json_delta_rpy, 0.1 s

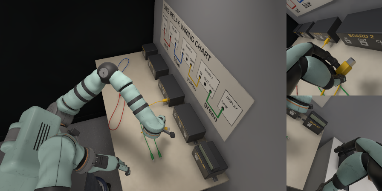R 403 -40 338, 0 0 -100, 100 0 0, 81, tips 13 -10 103, 18 89 104, 3 90 105. L 597 239 118, 14 1 -99, -18 -98 -3, 8, tips 14 -27 104, 18 -51 105, 3 -44 106. Base. Camera 510 -229 926, -1 65 -76, 100 1 -1

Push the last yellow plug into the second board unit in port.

{"left": {"position": {"x": -2.6, "y": 13.7, "z": 0.0}, "rotation": {"roll": 0.1, "pitch": -0.1, "yaw": 4.0}, "grip": 0.00, "thumb": {"thumb_x": -1.0, "thumb_y": 2.6, "thumb_z": 1.0}, "index": {"index_x": -0.4, "index_y": -2.3, "index_z": 1.2}, "middle": {"middle_x": 0.1, "middle_y": -0.8, "middle_z": 1.1}}}
